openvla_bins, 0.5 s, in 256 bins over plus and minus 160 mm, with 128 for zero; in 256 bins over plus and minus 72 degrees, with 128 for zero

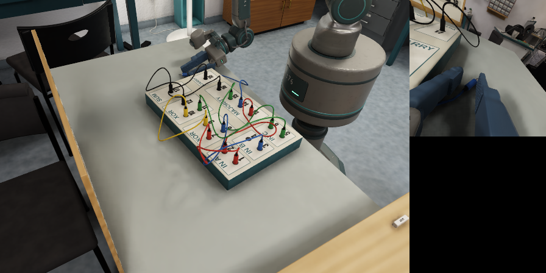R -72 -246 1140, -84 54 -8, -49 -68 54, 31. Base. Camera 1402, 3 -72 -70

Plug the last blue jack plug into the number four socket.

128 129 129 128 128 128 1 128 128 128
